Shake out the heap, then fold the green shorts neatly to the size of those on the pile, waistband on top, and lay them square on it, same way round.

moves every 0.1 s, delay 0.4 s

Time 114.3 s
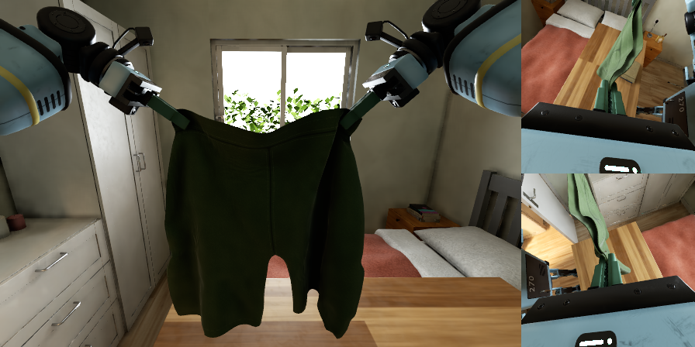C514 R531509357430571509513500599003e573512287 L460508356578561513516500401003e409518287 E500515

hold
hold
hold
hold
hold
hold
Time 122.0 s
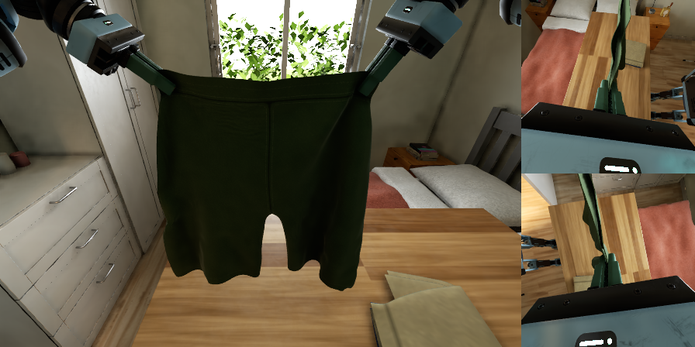C529 R537518352453587515499483599003e591509283 L457517351574566512501517401003e392522285 E500530

R501469515 L499470516e525482511
R500459518 L500460519e534475512
R500475512 L500476513
L500492505
hold
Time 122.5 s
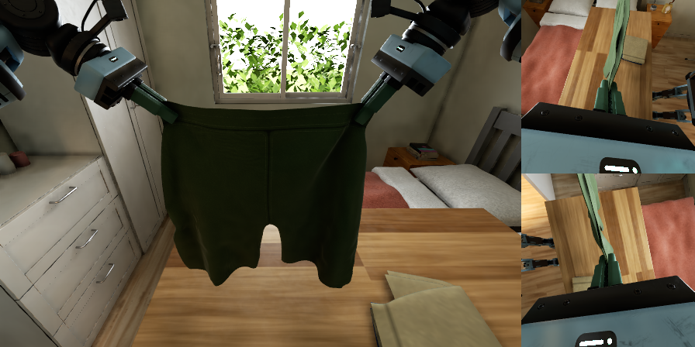C529 R537531350453587515500483599003e600514281 L456529349574566512501517402003e384529282 E500530

hold
hold
hold
hold
hold
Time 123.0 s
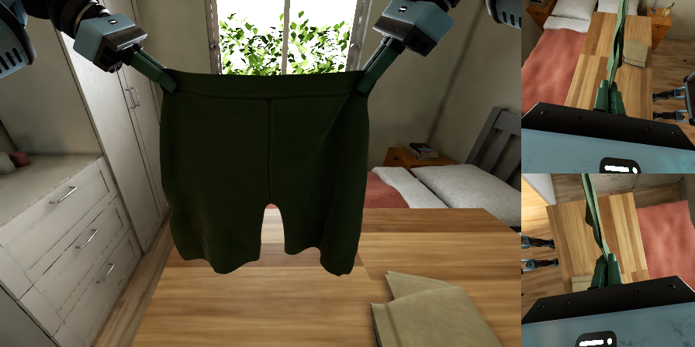C529 R537520355453587515499483599003e589509284 L456518354574566512501517401003e394522286 E500530

hold
hold
R500499500501500500500
R500500502504500500500 L500501501503500500500
R501502504506500500500 L500502503507500501500
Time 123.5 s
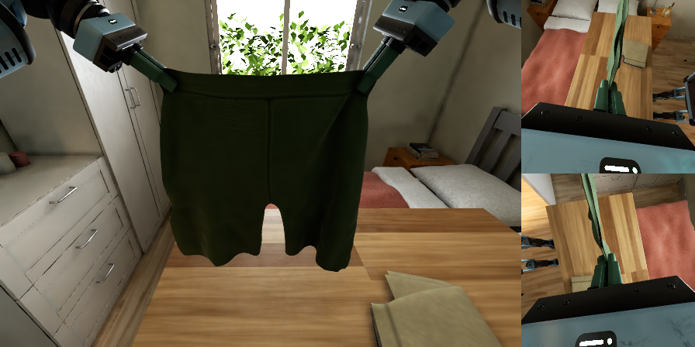C529 R537520355453587515499483599003e589509284 L456518354574566512501517402003e394522286 E500530

R501503506508500500500 L499503506509500501500
R501503508509499500500 L499503507509499501500
R500503510510499500500 L499504509509499501500
R500503511510500500500 L499505511510499501500
R501504513511500500500 L499505513511499501500
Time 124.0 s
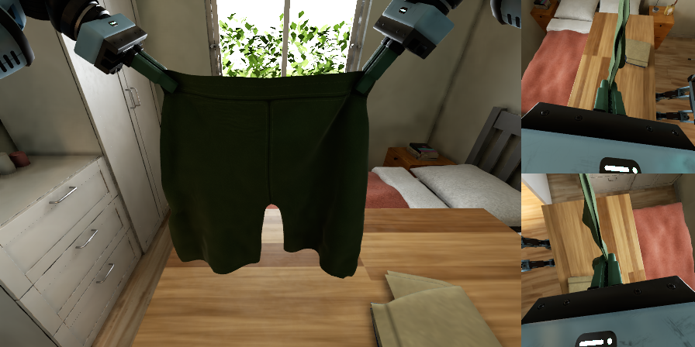C529 R537521356453586519499478598003e591509283 L457519355574566515501522402003e393522285 E500530

R501504514511500500500 L499505514511499501500
R501505516511500500500 L500505515511499502500
R500504517512500500500 L500505516511499502500
R501505519512500500500 L500506518512500501500
R501505519512500500500 L499506519512500501500
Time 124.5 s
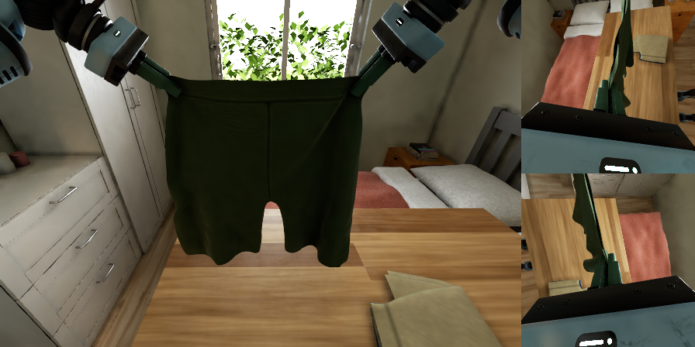C529 R537523362453581534499461592003e597512282 L456521360572563528501539408003e390525284 E500530

R500506520512500500500e505506500 L499506520512499501500e499505501
R500505520512500500500e504504500 L500506520512499501500
R501505522512500500500 L499506521512499501500
R501506524512500500500 L499507523512499501500
R501506526512500500500 L500507525512499501500
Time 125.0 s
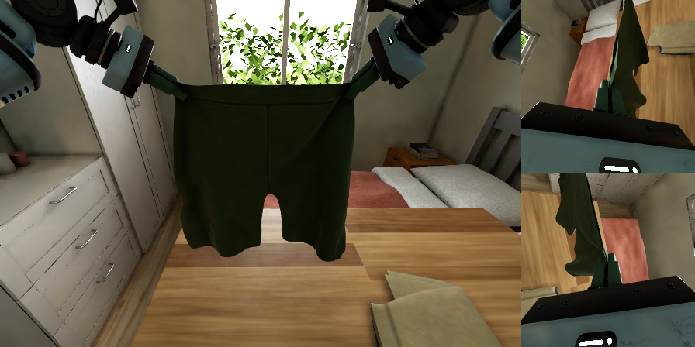C529 R537526371453572550499443582003e600516283 L456525370570558541500557418003e389529285 E500530

R500506527511500500500 L500507527511498500500
R500505527511500500500 L499506528511498500500
R501505527511500500500 L499506527511499500500
R501506527510500500500 L499506527510499501500
R500506527509500500500 L499506527509499501500
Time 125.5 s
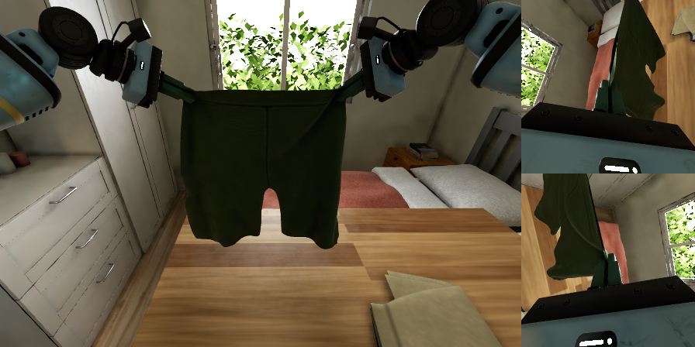C529 R537529383453560564499426568003e601520285 L456528382568550554500574432003e391533288 E500530

R500505526509500500500 L499505526509499500500
R500504522508500500500e489508508 L499505523508499500500
R501502513505500500500 L499503514505499500500
R501499504
hold
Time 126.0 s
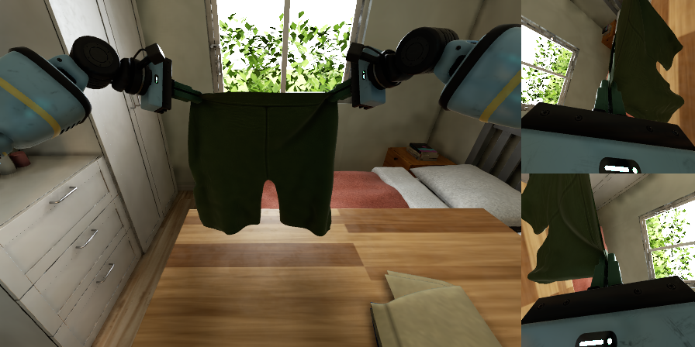C529 R537532398452547574499415553003e596527290 L456532396567540563500585447003e399538293 E500530

R500499499 L500499499
hold
hold
hold
hold
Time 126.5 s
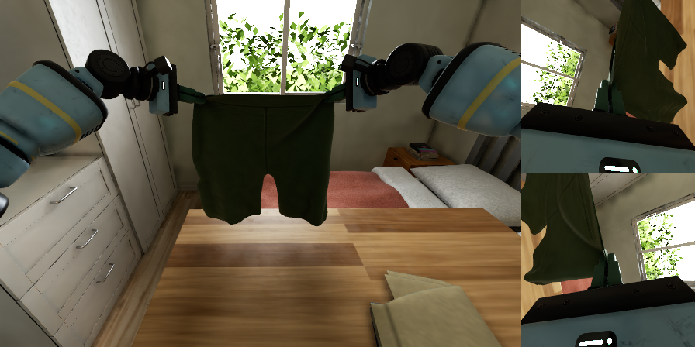C529 R537534405452542577499412547003e592529293 L455534403567535566501588453003e404540296 E500530

hold
hold
hold
hold
hold
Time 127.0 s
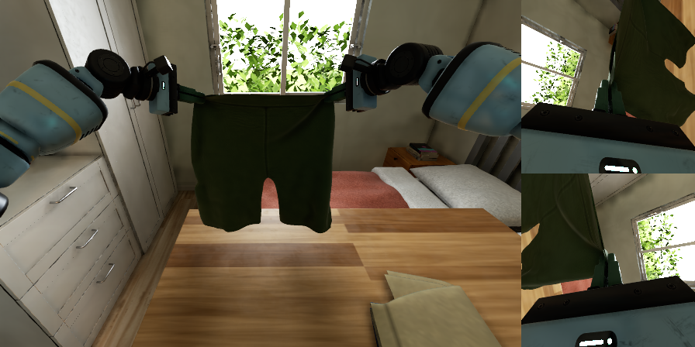C529 R537534405452542577499412547003e592529293 L456534403567535566501588453003e404540296 E500530

hold
hold
hold
hold
hold
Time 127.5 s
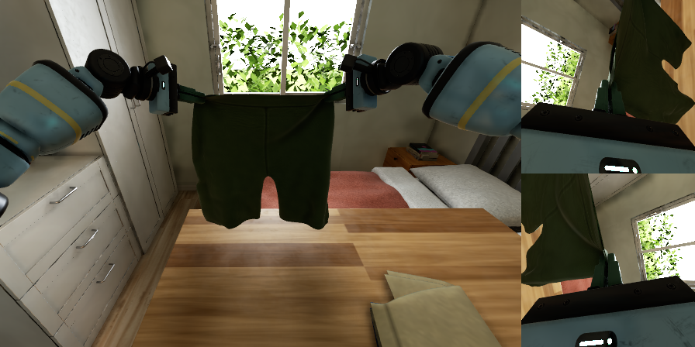C529 R537534405452542577499412547003e592529293 L456534403567535566501588453003e404540296 E500530

hold
hold
hold
hold
hold
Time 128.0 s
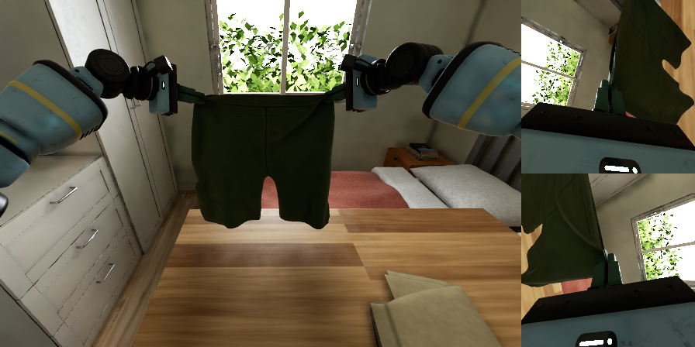C529 R537534405452542577499412547003e593529293 L456534403567535566501588453003e404540296 E500530

hold
hold
hold
hold
hold
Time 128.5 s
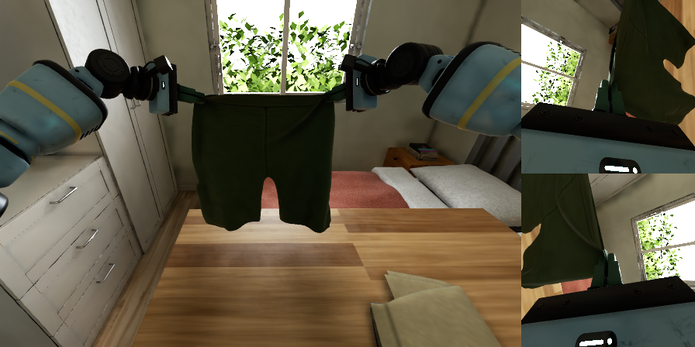C529 R537534405452542577499412547003e593529293 L456534403567535566501588453003e404540296 E500530

hold
hold
hold
hold
hold
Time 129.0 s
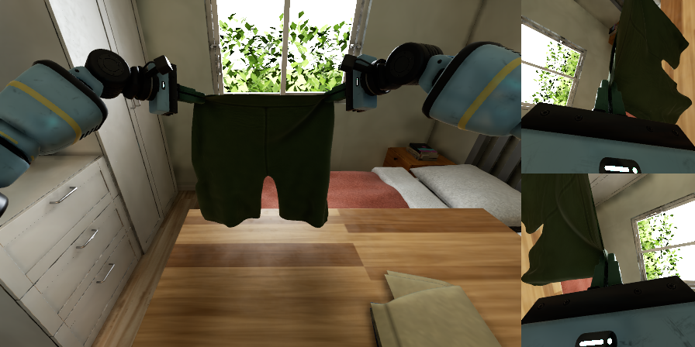C529 R537534405452542577499412547003e593529293 L456534403567535566501588453003e404540296 E500530

hold
hold
hold
hold
hold
